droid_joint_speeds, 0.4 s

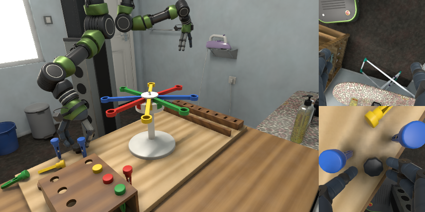R joints 88 -16 89 43 -74 67, 169 -496 56, 3 -17 -98, -99 -16 0, 46, tips 0 -32 145, 12 31 146, -12 31 147. L joints 21 -19 126 -33 -85 -125, 329 382 260, 0 0 -100, 17 99 0, 126, tips 0 75 145, 12 -74 147, -12 -74 147. Torso joints 842. Base. Camera 655 -944 449, -34 85 -41, 93 36 -3

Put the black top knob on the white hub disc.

[0.00, 0.01, -0.03, 0.00, 0.01, -0.01, 0.63, 0.000, 0.000, 0.000, 0.000, 0.000, 0.000, 0.000, 0.000, 0.000, 0.00, 0.00, 0.00, 0.00, 0.00, 0.00, 0.00, 0.000, 0.000, 0.000, 0.000, 0.000, 0.000, 0.000, 0.000, 0.000, 0.000, 0.000, 0.000, 0.000]
